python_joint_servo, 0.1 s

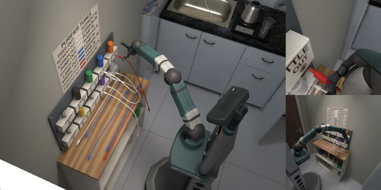R joints 32 44 58 51 68, 691 -358 1080, 44 38 -81, 6 -91 -40, 0, tips 18 38 107, 19 52 108, 6 45 63. Torso joints 625. Base. Camera 115 889 2517, 18 -57 -80, -92 -38 6
arm.servo_j([0.567, 0.764, 1.020, 0.884, 1.184])
arm.gripper.move(0.000)
arm.move_thumb(0.018, 0.038, 0.107)
arm.move_index(0.019, 0.052, 0.108)
arm.move_middle(0.006, 0.045, 0.063)
torso.move(0.625)
base.move(0.000, 0.000, 0.000)

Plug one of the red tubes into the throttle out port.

arm.servo_j([0.566, 0.764, 1.023, 0.878, 1.185])
arm.gripper.move(0.001)
arm.move_thumb(0.020, 0.056, 0.095)
arm.move_index(0.023, 0.036, 0.096)
arm.move_middle(0.006, 0.044, 0.063)
base.move(0.000, 0.000, 0.001)
